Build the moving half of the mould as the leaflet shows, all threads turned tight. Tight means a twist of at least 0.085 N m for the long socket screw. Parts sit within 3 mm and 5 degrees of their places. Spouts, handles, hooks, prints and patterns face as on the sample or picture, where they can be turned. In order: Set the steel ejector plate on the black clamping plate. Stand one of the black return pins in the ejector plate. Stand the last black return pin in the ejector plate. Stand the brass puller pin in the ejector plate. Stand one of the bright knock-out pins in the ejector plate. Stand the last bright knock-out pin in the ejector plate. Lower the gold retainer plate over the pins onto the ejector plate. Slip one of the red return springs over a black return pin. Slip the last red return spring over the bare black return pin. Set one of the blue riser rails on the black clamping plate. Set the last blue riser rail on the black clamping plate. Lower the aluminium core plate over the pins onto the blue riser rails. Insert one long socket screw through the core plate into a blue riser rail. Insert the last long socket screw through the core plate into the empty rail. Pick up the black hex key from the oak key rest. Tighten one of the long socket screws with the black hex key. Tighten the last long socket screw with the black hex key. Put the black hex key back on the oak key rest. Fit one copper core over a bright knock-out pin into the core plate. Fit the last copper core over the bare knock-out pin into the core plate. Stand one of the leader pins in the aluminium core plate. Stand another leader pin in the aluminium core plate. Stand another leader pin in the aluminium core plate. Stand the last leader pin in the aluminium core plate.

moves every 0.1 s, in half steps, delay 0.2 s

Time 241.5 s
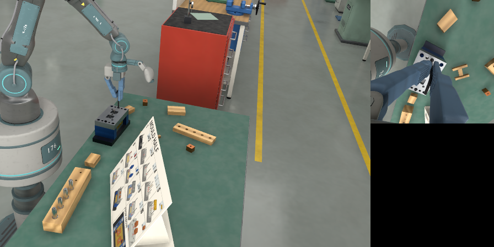C533 R450698595501600500596499472004e385568572

R499498501501538499500
R499498501500536497500
R500498500501536499500
R499496501501532499500
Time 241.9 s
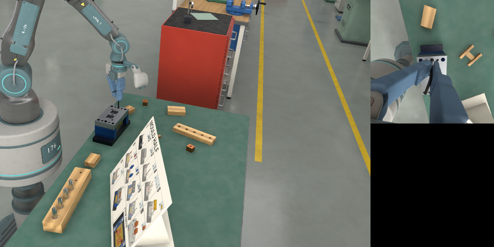C533 R450698595501600499578499438004e385568572

R499492501501514499500
R499486501501486499500
R500486500503442500500
R500490500501404501500
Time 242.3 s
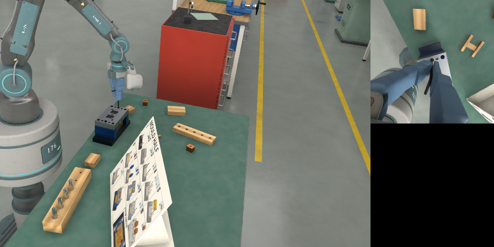C533 R450697595501600499567498426004e384568572

R499496501499384501500
R499498501500380500500
R497498500501380501500
R496496499501380501500
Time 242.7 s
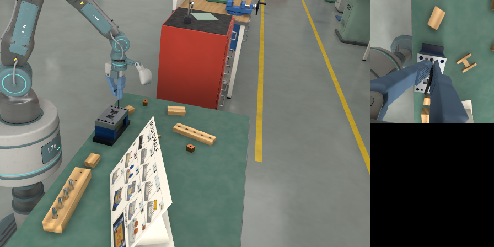C533 R450696596501600499598499482004e384568572

R497496500501382501500
R497498500501382501500
R497498500501380501500
R496498499501380501500
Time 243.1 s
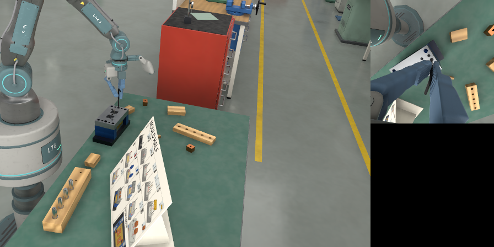C533 R450696596500600500579500561004e384568572

R496496499500380500500
R496498499499382501500
R496498499499380501500
R497498497500380503500
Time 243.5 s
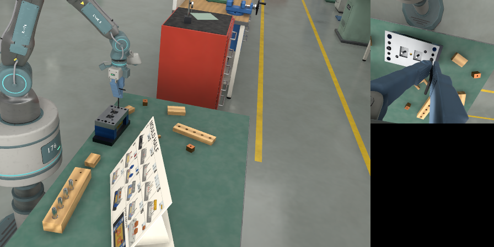C533 R450696596500600499508501600004e384568572

R497496497500380503500
R497496497500382503500
R497498497499380501500
R497498497499380501500
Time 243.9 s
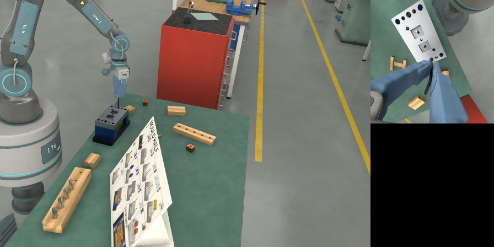C533 R450696596500600498431501572004e384568572

R497498497500380503500
R497498497500388503500
R497500497500428500500
R497504497500470500500
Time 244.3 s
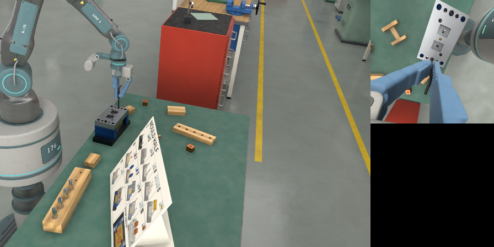C533 R450696595500600498400500497004e384568572

R499506499
R499506499500500500500
R499504499
hold
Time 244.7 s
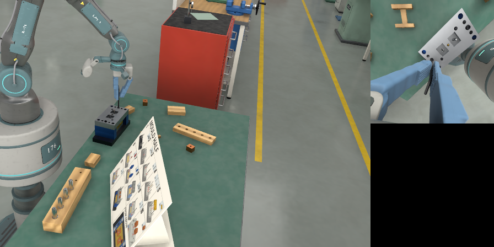C533 R450697595500600498403500475004e385568573

hold
hold
R497498500500542497500
R497498500500586497500
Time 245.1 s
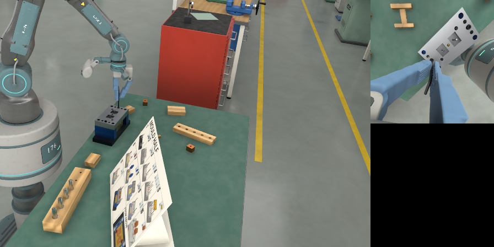C533 R450698595500600498403500475004e385568573

R499498501500610497500
R500498500501606499500
R499498499501582499500
R499498499503554497500
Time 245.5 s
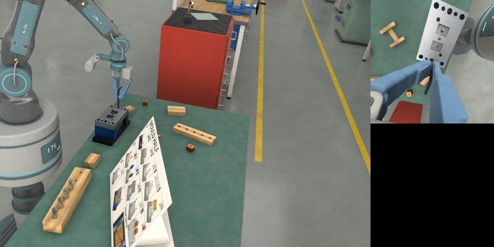C533 R450698596500600497408501540004e385569573

R497498500500540497500
R497498500500536497500
R499498499500536500500
R499498499501540499500
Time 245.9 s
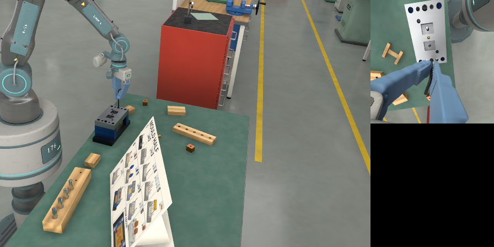C533 R450698596500600498427502568004e385568573

R499498499501564499500
R497498500500586497500
R499498499501578499500
R499498499501554499500
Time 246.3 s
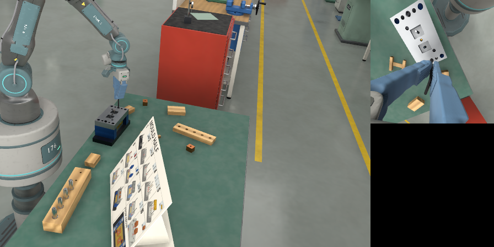C533 R450698596500600498462501592004e385569573

R499498499501538499500
R497498500500536497500
R499498499500536500500
R500498500500540500500
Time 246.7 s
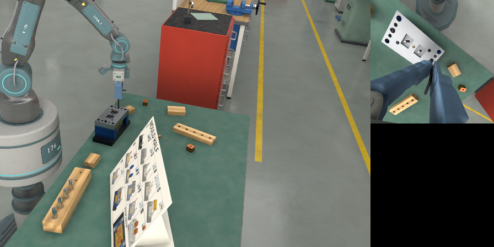C533 R450698596500600499494501600004e385568573

R499498499501564499500
R497498500500592497500
R499498499500608497500
R499498499501610499500
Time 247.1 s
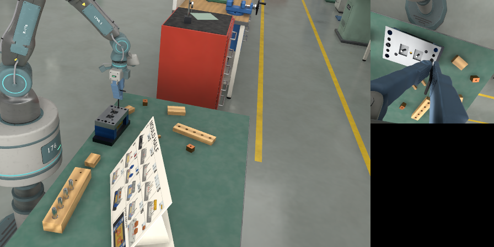C533 R450698596500600499538501593004e385568573

R499498499501610499500
R497498500500610497500
R497498500500610497500
R497498500500606497500
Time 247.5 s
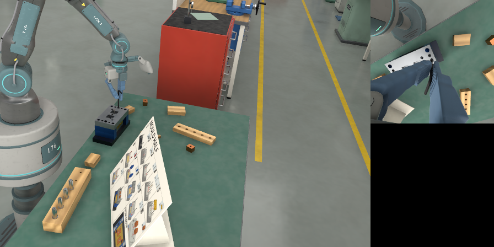C533 R450698595500600500592500540004e385569572

R499498499501582499500
R497498500501556499500
R499498501501540499500
R499498501501536499500
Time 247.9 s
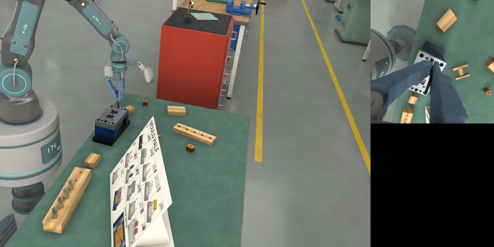C533 R450698595501600499598499482004e385568572

R499498501501536499500
R499498501501540499500
R499498501501564499500
R499498501501584499500
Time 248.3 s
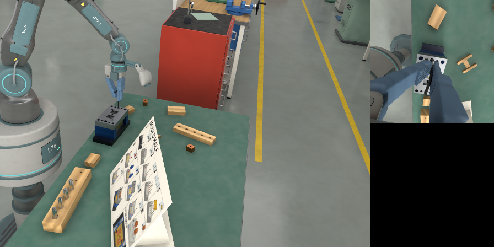C533 R450698595501600499590499457004e385568572

R499496501501562499500
R499494501501522499500
R499492501501496499500
R499490501501492499500
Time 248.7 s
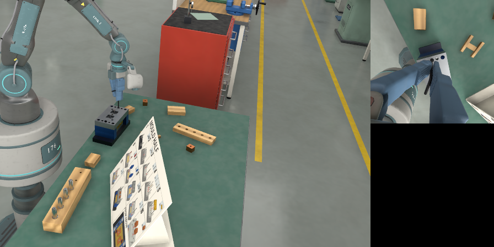C533 R450698595501600499566498425004e385568572

R499490501501492499500
R500490500503486500500
R499494499501448501500
R499496499501408501500
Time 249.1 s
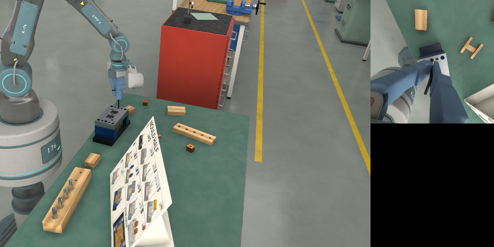C533 R450696595501600500571499429004e384568572

R497498500500386500500
R497496500500382500500
R497496500500382500500
R497496500501382501500
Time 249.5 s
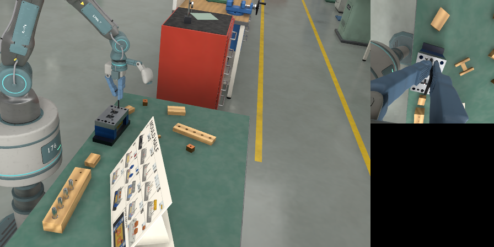C533 R450696596501600500600499493004e384568572

R497498500501382501500
R496498499501380501500
R496498499500380500500
R497498500499380501500
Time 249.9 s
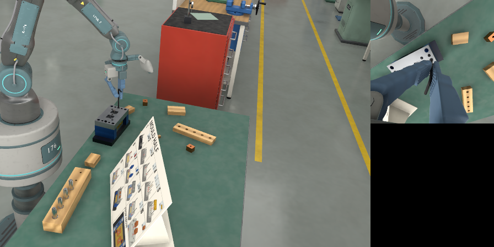C533 R450696596500600500572500569004e384568572

R497498500500380503500
R496498499500380503500
R496496496501382501500
R496496496501382501500
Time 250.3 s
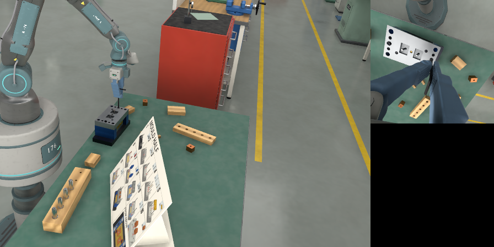C533 R450696596500600499497501600004e384568572

R497496497499380501500
R497498497499380501500
R497498497499380501500
R497498497500382503500
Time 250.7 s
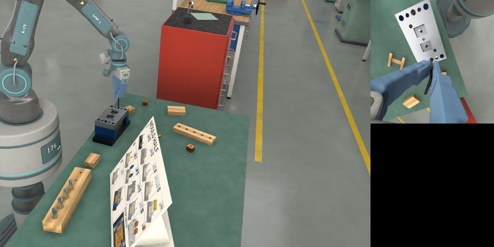C533 R450696596500600498424501565004e384568572

R497498497499380501500
R499498499499388501500
R497500497500426500500
R499502499500470500500
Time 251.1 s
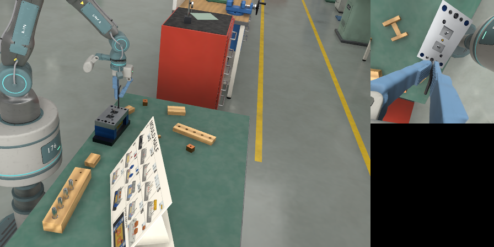C533 R450696595501600498401501488004e384568572

R497506497
R497506500
R496506499
hold
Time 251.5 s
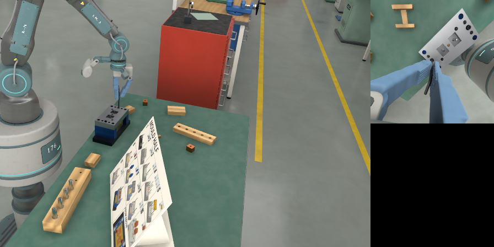C533 R450697595501600498403501475004e384568572

hold
R496502499
R496498499
R496496499500520500500
R497498500500558500500
R497498500501588499500
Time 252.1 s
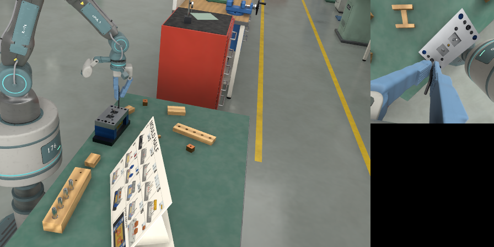C533 R450697595501600498402501479004e384568572

R497500500501598499500
R499500499501600499500
R499500499501600499500
R499500501500600497500
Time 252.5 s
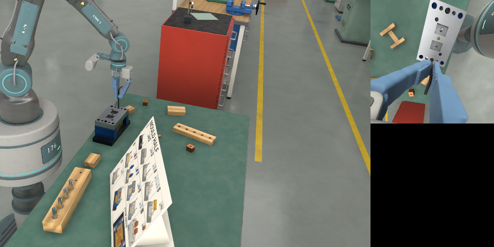C533 R450697595500600498409501542004e385568573

R499500501500598497500
R499500501500598497500
R500498500501596499500
R499498499501566499500
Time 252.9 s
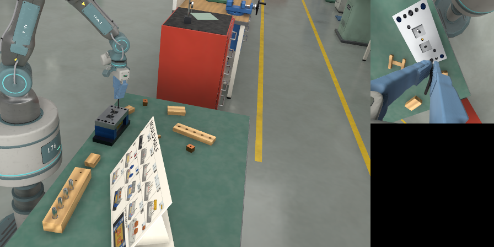C533 R450697596500600498458502591004e385568573

hold
hold
hold
R497500500
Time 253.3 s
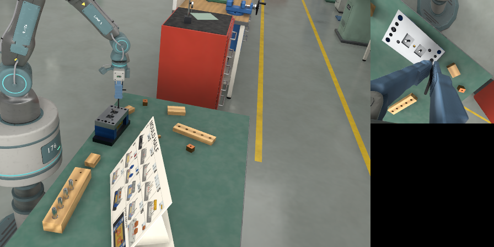C533 R450697596500600499485501599004e385568573

R497502500
R497502500500518500500
R499500499501554499500
R499500499501586499500
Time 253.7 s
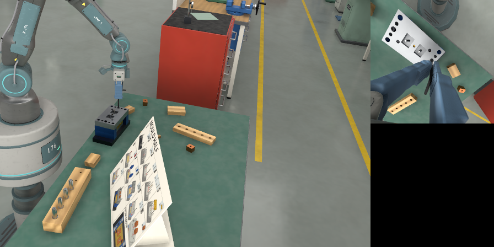C533 R450698596500600498489502599004e386569573

R499500499501598499500
R497500500500600497500
R497500500500600497500
R497500500500600497500
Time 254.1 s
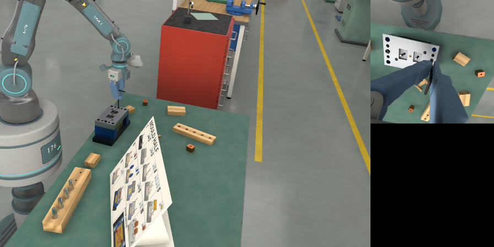C533 R450698596500600499550501586004e386569573

R499500499501598499500
R499502499501598499500
R499502499501596499500
R497502500501570499500
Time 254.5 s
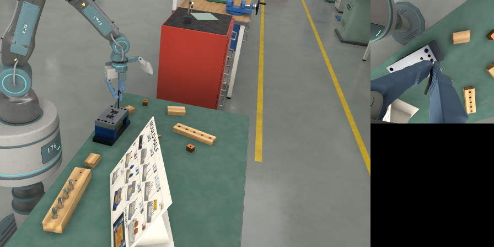C533 R450698595500600499594500534004e386569573

hold
hold
hold
R499500501500532500500
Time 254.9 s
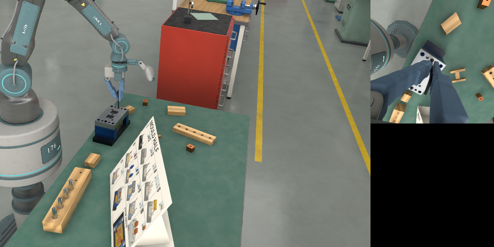C533 R450698595501600500600499504004e385569572

R497500500501566499500
R497502500501586499500
R499502499501586499500
R497502500501586499500
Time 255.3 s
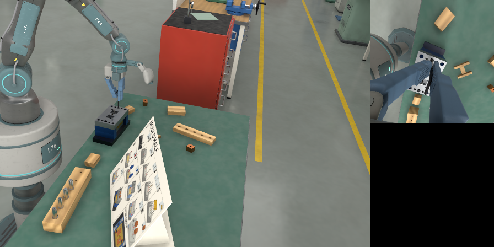C533 R450698595501600500595499468004e385568572

R497500500500580497500
R497494500
R499486501500500500500
R500486500501444501500
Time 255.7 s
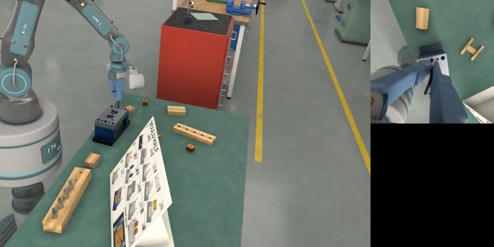C533 R450698595501600499567498426004e385568572

R499490501501404501500
R499496499501384501500
R499498501500382500500
R497498500500382500500
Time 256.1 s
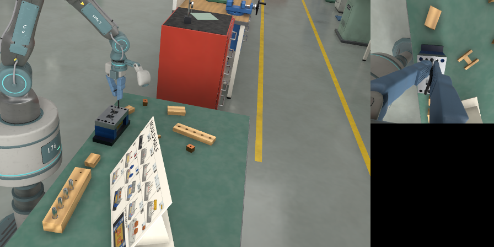C533 R450696595500600500596499472004e384568572

R497498500501380501500
R496496499501380501500
R497498500501380501500
R496498499501382501500
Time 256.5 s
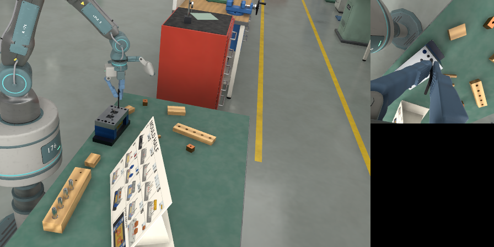C533 R450696596500600500585500553004e384568572

R497498500500382503500
R496496499500380503500
R497496500500380503500
R496498496501380501500
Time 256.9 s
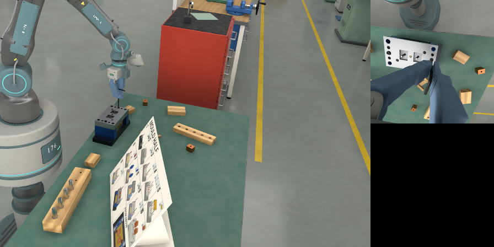C533 R450696596500600499518501598004e385568572

R497498497501380501500
R494498497500380500500
R496496499499380501500
R497498497499380501500
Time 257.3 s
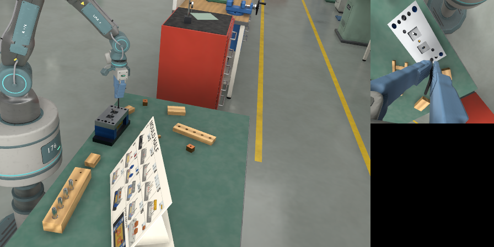C533 R450696596500600499439501579004e384568572

R499498496500382503500
R499498496500382503500
R497498497499388501500
R499500499500426500500
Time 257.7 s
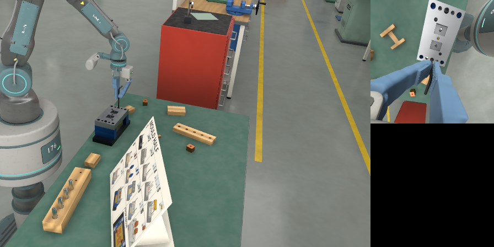C533 R450696595500600498400500508004e384568572

R499504499500470500500
R497506497
R496506499
R496506499
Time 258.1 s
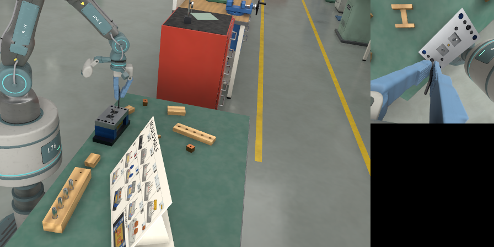C533 R450697595501600498403500475004e385568572

R496506499500500500500
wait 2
R496504499
R496498499
R496496499500522500500
R497498500500558500500
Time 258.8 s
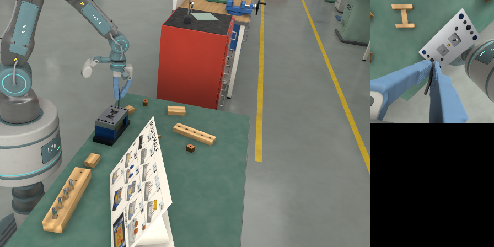C533 R450697595501600498403501475004e384568572

R497498500500588497500
R497500500500598497500
R497500500500600497500
R499500499501600499500
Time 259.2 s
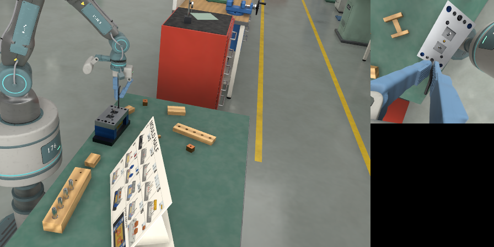C533 R450697595501600498402501518004e384568573

R500500500501600499500
R500500500501598499500
R499500499500598497500
R499498499500594497500
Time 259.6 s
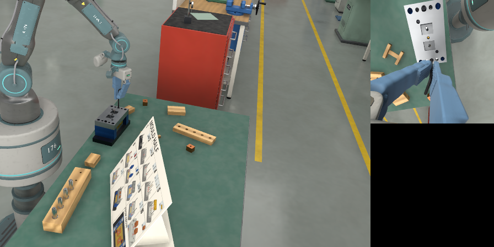C533 R450698596500600498436501577004e385569573

R497498500500564497500
R499498499501528499500
hold
hold
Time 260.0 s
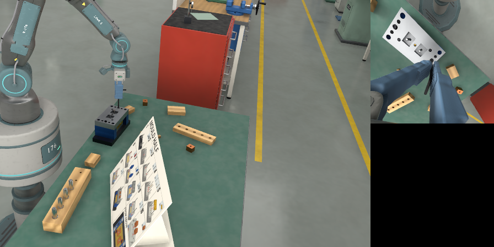C533 R450698596500600498485502599004e385569573

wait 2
R497500500
R497502500499518499500
R497502500500554497500
R499502499501586499500
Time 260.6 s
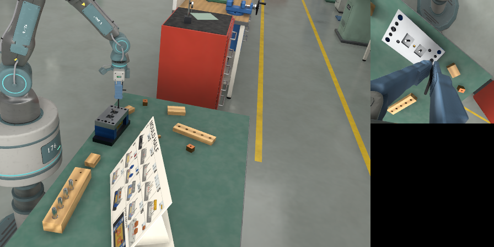C533 R450698596500600499486501599004e386569573

R499502499501598499500
R499502499501600499500
R499500499500600497500
R499500499500600497500
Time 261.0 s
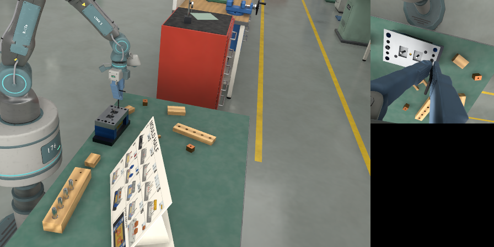C533 R450698596500600499542501591004e386569573

R497500500500600497500
R499500499501600499500
R499500499501598499500
R499500499501570499500
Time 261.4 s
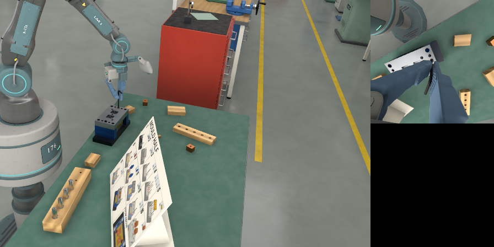C533 R450698595500600499590500543004e386569573

hold
hold
R499500501500500500500
hold
